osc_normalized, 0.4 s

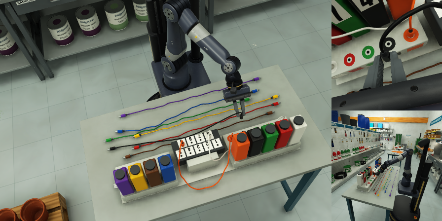R 499 183 146, 64 1 -77, -8 -99 -8, 15. Base. Camera 1222 -237 1443, -55 7 -83, 27 96 -10

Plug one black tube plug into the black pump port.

[0.254, 0.001, -0.144, -0.107, -0.104, 0.115, 1.00, 0.000, 0.000, 0.000]
